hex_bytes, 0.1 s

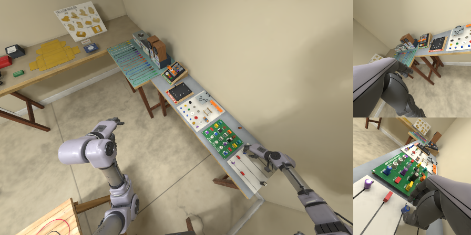R 509 870 136, 0 100 0, -56 0 83, 26, tips 15 26 125, 22 67 125, 5 67 125, -11 40 67, -27 38 60. L -290 557 178, -7 100 6, -5 6 -100, 96, tips 15 12 123, 26 -105 124, 5 -106 125, -16 -106 122, -40 -102 103. Base. Head -6 64. Camera 930, 0 90 43, 100 0 0

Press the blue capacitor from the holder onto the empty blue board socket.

80080D845806804821B9D800800800800800800800800800800800800800800800800800800800800800000800800800800800800800800800800800800800800800800800800800800
